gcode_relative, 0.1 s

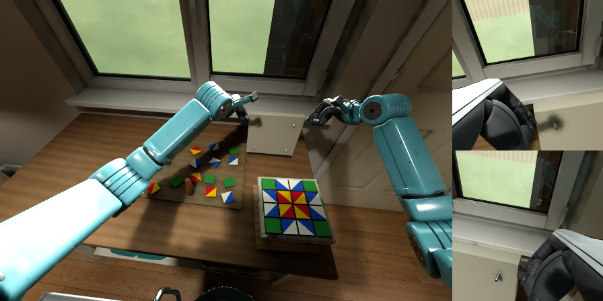R 641 -223 991, 15 52 -84, 98 -21 4, 0, tips 21 43 80, 18 45 123, 6 43 74. L 643 -19 990, 15 -52 -84, -97 -23 -4, 0, tips 21 -44 80, 16 -52 126, 6 -43 74. Base. Head 5 48. Camera 140 7 1381, 66 6 -74, 9 -100 0

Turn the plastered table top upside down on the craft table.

T1 M100 (index) -0.8 3.0 0.7
T2 M100 (index) -0.1 -1.6 1.2
M100 (base) 0.4 2.1 0.1
